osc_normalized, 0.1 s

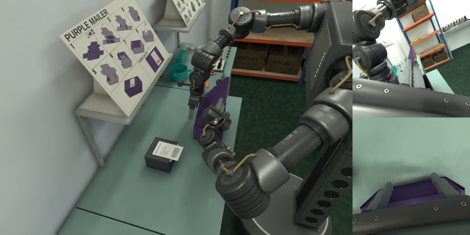R 587 32 80, 17 2 -99, 16 -99 1, 86. L 434 97 224, 5 -99 14, -76 -13 -64, 2. Base. Camera 301 857 841, 30 -67 -68, -93 -37 -5

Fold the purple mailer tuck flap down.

[-0.034, 0.021, -0.016, 0.005, 0.000, 0.000, -0.57, -0.005, 0.001, -0.003, 0.004, -0.004, 0.000, 0.99, 0.000, 0.000, 0.000]
